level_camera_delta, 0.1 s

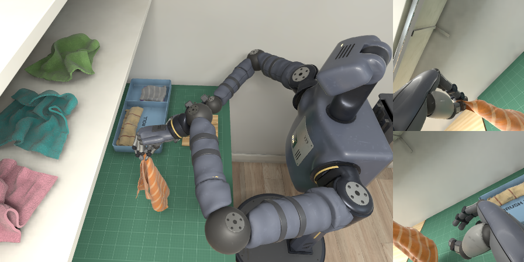R -98 879 675, -36 34 -87, -92 0 38, 24, tips 15 28 124, 23 66 125, 6 66 125, -10 41 65, -21 39 60. L -161 706 477, -37 88 -30, 93 35 -10, 0, tips 14 -39 125, 24 -47 125, 7 -49 125, -10 -43 56, -22 -42 51. Base. Camera 1840, 0 78 63, 100 0 0

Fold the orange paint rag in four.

R500500500500500500501t500500500i500500500m500499500r500500500l501500500 L499501497495494505500t503482494i497506497m499506497r500500500l500500500 B500500500
